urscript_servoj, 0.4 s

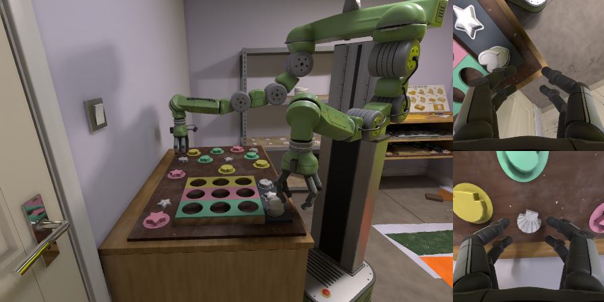R joints 33 38 30 28 39 -118 -49, 572 -514 65, 0 -1 -100, 56 83 0, 59, tips 19 -38 146, 18 38 147, -18 38 147, -18 -38 147. L joints 0 -13 79 45 57 -143 -14, 512 197 105, 0 0 -100, -33 94 0, 41, tips 19 29 146, 18 -29 147, -18 -30 147, -18 29 147. Torso joints 737. Base. Camera 986 577 456, -51 -80 -33, -84 54 -3
servoj([0.5716, 0.6686, 0.5184, 0.4905, 0.6882, -2.0518, -0.8551]) # right
rq_move(135) # right
set_thumb([0.019, -0.038, 0.146]) # right
set_index([0.018, 0.038, 0.147]) # right
set_middle([-0.018, 0.038, 0.147]) # right
set_ring([-0.018, -0.038, 0.147]) # right
servoj([0.0022, -0.2257, 1.3775, 0.7811, 0.9876, -2.5023, -0.2448]) # left
rq_move(172) # left
set_thumb([0.019, 0.029, 0.146]) # left
set_index([0.018, -0.029, 0.147]) # left
set_middle([-0.018, -0.030, 0.147]) # left
set_ring([-0.018, 0.029, 0.147]) # left
set_torso([0.737])
set_base([0.000, 0.000, 0.0000])

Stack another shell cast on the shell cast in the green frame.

servoj([0.5687, 0.6863, 0.4318, 0.4819, 0.6401, -1.9486, -0.8979]) # right
rq_move(127) # right
set_thumb([0.019, -0.039, 0.146]) # right
set_index([0.018, 0.040, 0.147]) # right
set_middle([-0.018, 0.039, 0.147]) # right
set_ring([-0.018, -0.040, 0.147]) # right
set_middle([-0.018, -0.029, 0.147]) # left
set_base([0.000, 0.000, -0.0004])
